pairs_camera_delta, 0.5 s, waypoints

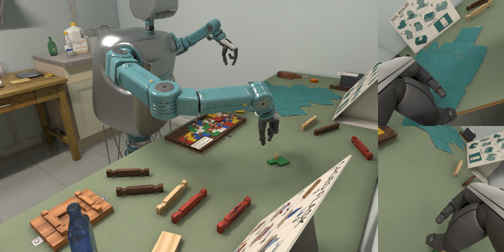R 279 49 948, 2 90 44, 73 -31 61, 12, tips 15 28 125, 15 66 125, 7 44 74. L 234 -362 1512, 3 90 43, -95 -12 30, 12, tips 15 -27 125, 15 -66 126, 6 -44 74. Base. Camera 1310, -3 -90 -43

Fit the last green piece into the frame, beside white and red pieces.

R: position x=+30 y=+30 z=-33 rotation rx=-0.4 ry=-0.5 rz=-0.4 grip=+1 thumb thumb_x=+0 thumb_y=-1 thumb_z=+0 index index_x=+0 index_y=+0 index_z=+0 middle middle_x=+0 middle_y=+0 middle_z=+0 | L: position x=+0 y=+0 z=+0 grip=+1 thumb thumb_x=+0 thumb_y=+0 thumb_z=+0 index index_x=+0 index_y=+0 index_z=+0 middle middle_x=+0 middle_y=+0 middle_z=+0
